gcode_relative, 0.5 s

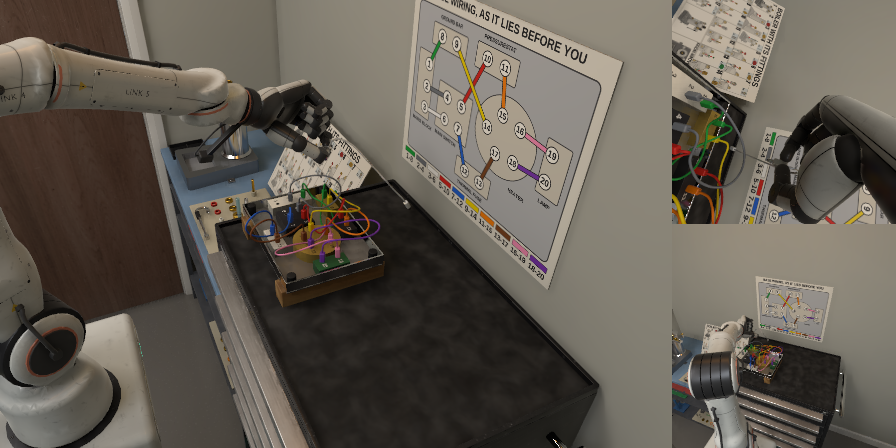R 630 211 207, 71 -42 -57, 52 86 0, 0, tips 25 53 154, 26 80 157, 9 63 92, -14 60 82, -31 58 75. Base. Camera 238 -651 740, 34 72 -60, 91 -42 0

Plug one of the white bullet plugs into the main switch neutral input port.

G91 G1 X-75.7 Y13.7 Z-68.5 A0.0 B0.2 C0.7 S0.0
M100 (index) 0.3 -1.3 -0.2
M100 (middle) -0.4 1.0 -1.1
M100 (ring) 0.6 0.4 -1.3
M100 (little) -0.5 0.4 -1.1
